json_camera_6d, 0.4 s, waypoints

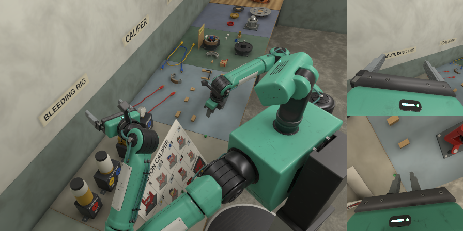R 187 -14 1374, -13 58 80, 63 -57 52, 26. L -224 -22 886, -66 -45 60, 75 -33 57, 110. Base. Camera 1099, -6 -70 -71
{"right": {"position": [0.187, -0.014, 1.374], "rotation": [-0.763, -0.575, 0.294, 0.632, -0.572, 0.522], "gripper": 0.026}, "left": {"position": [-0.224, -0.022, 0.886], "rotation": [0.060, -0.829, -0.556, 0.752, -0.329, 0.572], "gripper": 0.110}, "base": [0.000, 0.000, 0.000]}

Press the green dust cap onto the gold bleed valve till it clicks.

{"right": {"position": [0.173, 0.062, 1.374], "rotation": [-0.893, -0.440, 0.094, 0.396, -0.669, 0.629], "gripper": 0.026}, "left": {"position": [-0.224, -0.022, 0.886], "rotation": [0.062, -0.829, -0.556, 0.751, -0.328, 0.573], "gripper": 0.110}, "base": [0.000, 0.000, 0.000]}
